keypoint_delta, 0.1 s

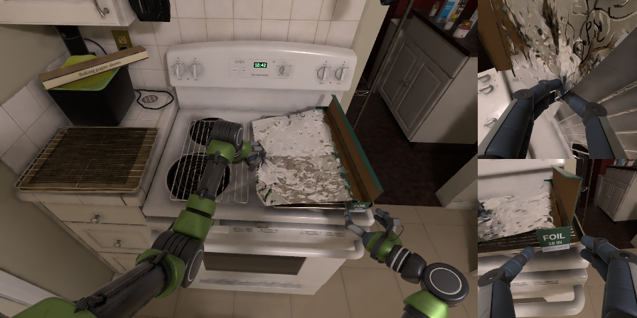R 364 637 355, 4 38 93, 100 0 -5, 71, tips 0 -45 146, 12 43 147, -12 43 147. L 77 646 612, 67 56 49, -56 81 -16, 0, tips 0 6 146, 12 -2 147, -12 -3 148. Camera 702, 0 74 67, 100 0 0

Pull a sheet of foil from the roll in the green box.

R503513524492485504502485508t500500500i500500500m500500500 L474504501500499500500499500t500485492i500512494m500513494
